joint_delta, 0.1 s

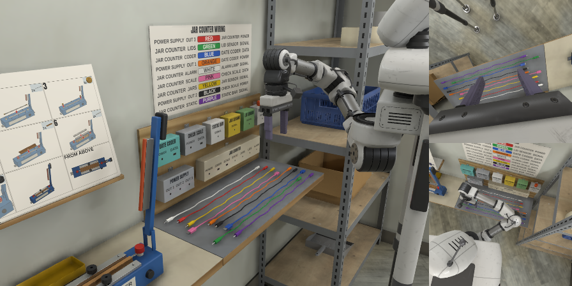R joints 63 112 -53 125 -47 104 -90, 519 48 325, -5 1 -100, 25 97 0, 71. Torso joints 626. Base. Camera 174 1096 654, 45 -83 -32, -88 -47 -1

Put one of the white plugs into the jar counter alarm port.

R537492474494502488550494 B500500500
